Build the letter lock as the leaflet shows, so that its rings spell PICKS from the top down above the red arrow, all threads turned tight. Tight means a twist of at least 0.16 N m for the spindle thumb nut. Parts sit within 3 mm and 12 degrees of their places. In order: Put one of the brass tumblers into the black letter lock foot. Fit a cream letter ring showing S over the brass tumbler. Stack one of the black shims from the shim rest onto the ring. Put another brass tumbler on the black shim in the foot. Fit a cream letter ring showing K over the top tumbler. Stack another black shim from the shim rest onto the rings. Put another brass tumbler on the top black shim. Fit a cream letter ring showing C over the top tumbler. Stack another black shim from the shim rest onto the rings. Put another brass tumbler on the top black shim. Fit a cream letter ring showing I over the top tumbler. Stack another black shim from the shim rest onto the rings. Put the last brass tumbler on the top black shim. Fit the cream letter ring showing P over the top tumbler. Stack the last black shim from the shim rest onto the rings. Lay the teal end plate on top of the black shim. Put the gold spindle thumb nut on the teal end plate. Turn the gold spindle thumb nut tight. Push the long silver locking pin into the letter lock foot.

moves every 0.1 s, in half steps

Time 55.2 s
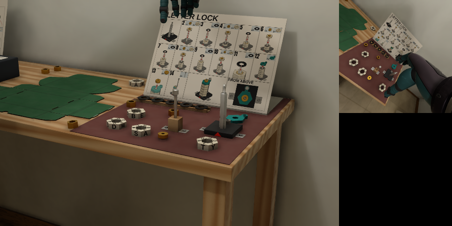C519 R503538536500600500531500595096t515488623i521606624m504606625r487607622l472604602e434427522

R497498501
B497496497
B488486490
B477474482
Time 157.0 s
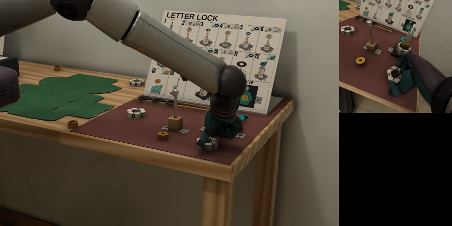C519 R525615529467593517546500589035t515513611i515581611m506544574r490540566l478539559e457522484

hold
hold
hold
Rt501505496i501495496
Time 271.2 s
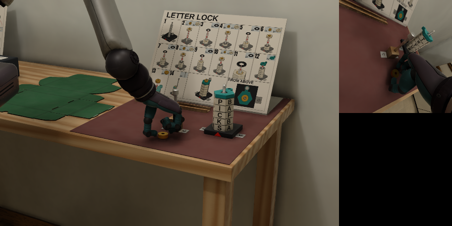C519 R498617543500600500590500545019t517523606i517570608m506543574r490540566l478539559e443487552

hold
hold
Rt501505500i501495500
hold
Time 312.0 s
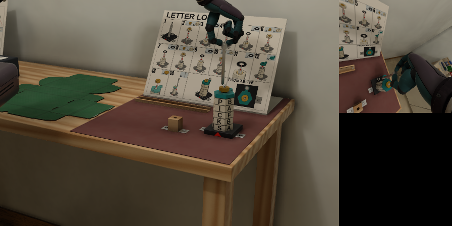C519 R537562563500600500596500527004t517533607i518558609m507545563r490543556l478542551e429482568

hold
hold
R502498494t501506497i502493496
R507500492
R512500491
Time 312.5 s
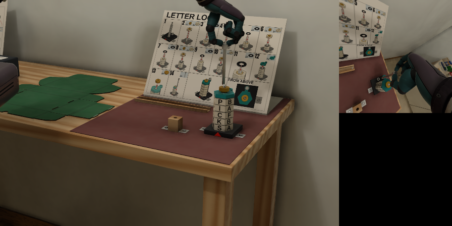C519 R538562563500600500596500527004t518533607i519558608m507545563r490543556l478542551e430482568

R514502490501500498500
R513500492
R512500491
R509500493
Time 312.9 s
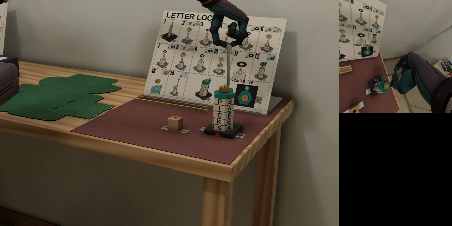C519 R540563562501600500596499527004t518533607i519558608m507545563r490543556l478542551e432484567

R504500495
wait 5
R496496499
hold
hold
hold
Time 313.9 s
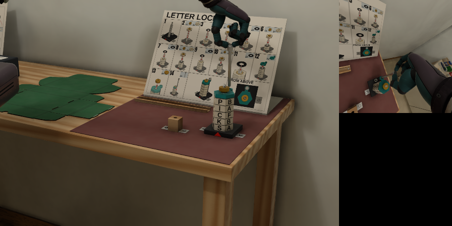C519 R541563561501600500596499527004t518533607i519558608m507545563r490543556l478542551e433484567

R498498499
R498500499495500502500
R497500501492500506500
R499506502492500506500
R498510499
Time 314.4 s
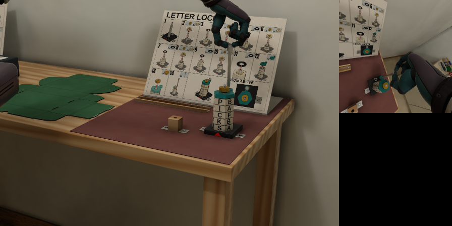C519 R541563561499600497596502527004t518533607i519558608m507545563r490543556l478542551e433485569

R499512497
R499512497
R498510499
hold
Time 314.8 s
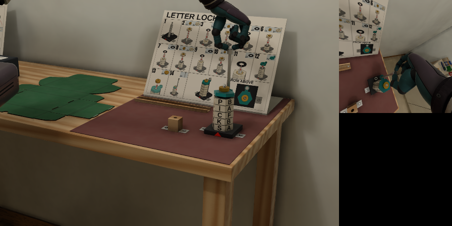C519 R541565561498600496596502527004t518533607i519558608m507545563r490543556l478542551e434486569

R498498499t501509496i500491496
Rt502509496
R497498497i501491495
hold
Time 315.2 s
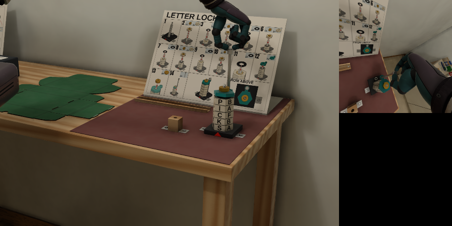C519 R541565562498600496596503527004t518533607i518558608m507545563r490543556l478542551e434486569

hold
hold
R496488499t500507497i501493497
R494478500
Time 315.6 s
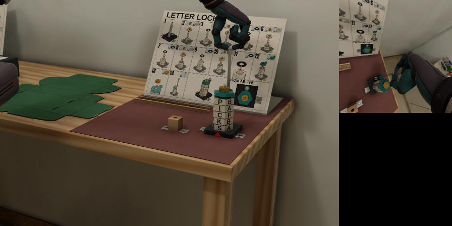C519 R541565561498600496596503527004t518533607i518558608m507545563r490543556l478542551e434486569

R480476508i501494497
R467482516t500506496
R467492516
hold
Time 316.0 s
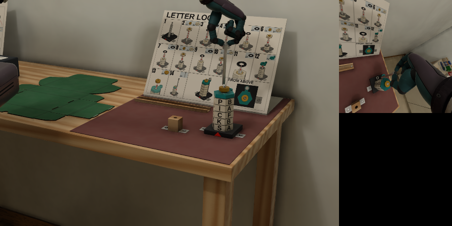C519 R538562563498600496596503527004t518533607i518558609m507545563r490543556l478542551e430483570

Rt500505497
hold
hold
R504498495501500498500
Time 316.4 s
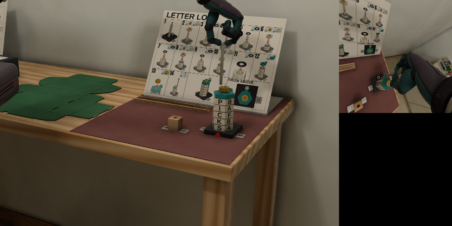C519 R537562564498600496596503527004t518533607i518558609m507545563r490543556l478542551e429483570

R510500491
R515500486
R518502485503500497500
R520502486
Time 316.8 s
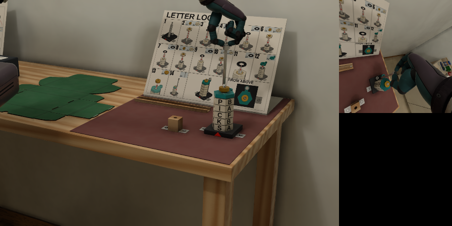C519 R539563562499600497596502527004t518533607i518558609m507545563r490543556l478542551e431484569

R518502485503500497500
R512500489
R506500494
hold
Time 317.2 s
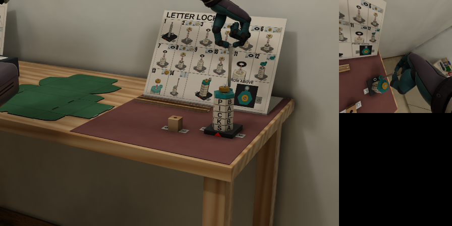C519 R542563561500600498596500527004t518533607i518558609m507545563r490543556l478542551e433484567

hold
hold
hold
R498502499
R498508499
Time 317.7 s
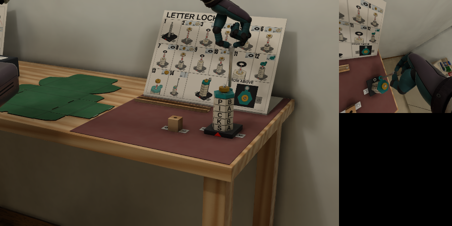C519 R542563561500600498596500527004t518533607i518558609m507545563r490543556l478542551e433485567

R496512499
R496514499
R497512497
hold
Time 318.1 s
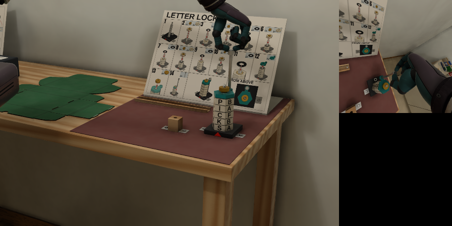C519 R542566561500600498596500527004t518533607i518558609m507545563r490543556l478542551e434485567

hold
hold
R498498499
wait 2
R498512499
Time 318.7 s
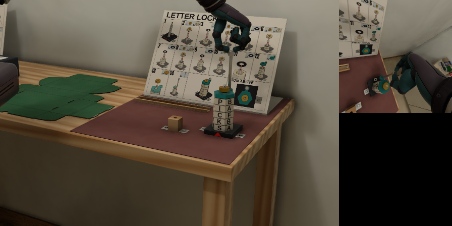C519 R542566561500600498596500527004t518533607i518558609m507545563r490543556l478542551e434485567

R498530499
R498554499
R498572499e522524504
R496578499
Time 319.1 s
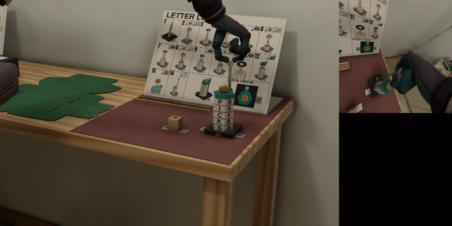C519 R542575561500600498596500527004t518533607i518558609m507545563r490543556l478542551e436487567

R496574499
R496558499
R498542499
R499524497
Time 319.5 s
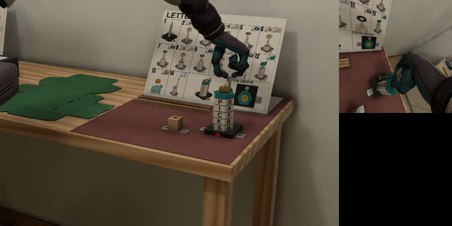C519 R542584561500600498596500527004t518533607i518558609m507545563r490543556l478542551e439490567

hold
hold
hold
hold
R498500499
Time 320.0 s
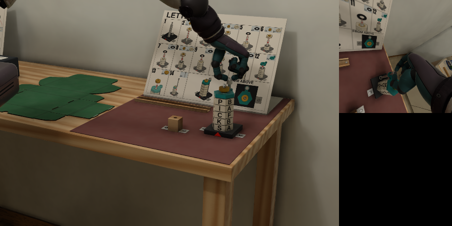C519 R542585561500600498596500527004t518533607i518558609m507545563r490543556l478542551e440491567

R498504499
R498510499
R498512499
R498512499
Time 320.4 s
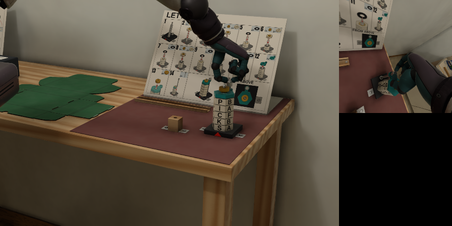C519 R542587561500600498596500527004t518533607i518558609m507545563r490543556l478542551e440492567

R498510499t500504498i501496497
Rt500501499i500499499
Rt500499500i500501500
Rt500496501i499504500
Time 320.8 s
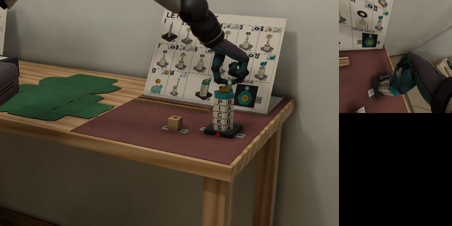C519 R542588561500600498596500527004t518532607i518558608m507545563r490543556l478542551e441492567

R497500497t500495500i499506500m500500501r500500501
Rt500498500m500499505r500500503l500500503
Rm500498507r500498506l501498505
R498498499m500498508r500499503l501497504
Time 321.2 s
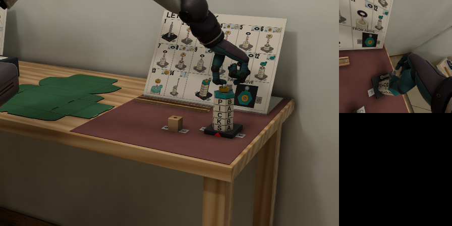C519 R542588561500600498596500527009t518529607i518564608m507543569r490542561l479541555e441492566

Rt500501499m500500506r500498505l500498504
Rr500498504l500499504
hold
Rm500500501r500500502
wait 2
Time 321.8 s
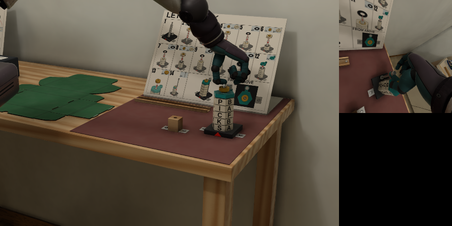C519 R542588561500600498596500527009t518530606i517564608m507543574r490540566l479539559e441492566

R499492497502500501500t500497500i500502499
R499486497504500501500t499494500i499505499
R499472497
R497458497t499495500i499505500
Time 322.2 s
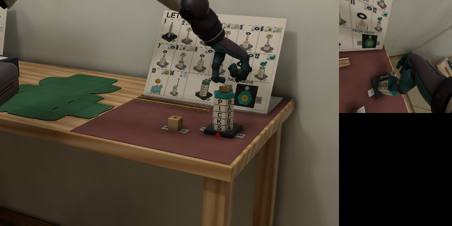C519 R542586561500600499596500527017t517525606i517569607m507543574r490540566l479539559e441492566

R496438492t499494500i499506500
R497422484i499506500
R497412465t499492502i499508501e478470490
R496410446t499495502i499505501e481468481
